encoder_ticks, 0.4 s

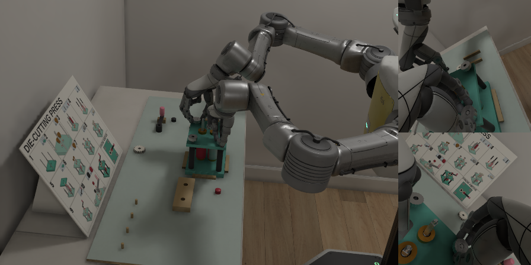R joints 86 48 -75 114 58 -75 77, 667 -42 140, 0 0 -100, 98 22 0, 20, tips 16 33 134, 25 69 135, 6 68 135, -11 45 61. L joints 85 63 -72 120 95 -51 5, 582 76 139, 0 0 -100, -32 95 0, 19, tips 16 -33 134, 26 -70 135, 7 -67 135, -11 -45 61. Torso joints 587. Base. Camera 562 1414 958, 6 -86 -51, -99 -10 5
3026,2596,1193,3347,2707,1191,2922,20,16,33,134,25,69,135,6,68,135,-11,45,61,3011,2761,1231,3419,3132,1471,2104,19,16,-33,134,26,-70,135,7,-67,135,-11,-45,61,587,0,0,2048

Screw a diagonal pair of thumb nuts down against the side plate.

3034,2578,1192,3345,2700,1134,2999,21,16,32,134,25,70,135,6,69,135,-11,45,63,2989,2746,1276,3393,3190,1431,2000,22,16,-32,134,26,-71,135,7,-68,135,-11,-45,62,586,0,0,2048
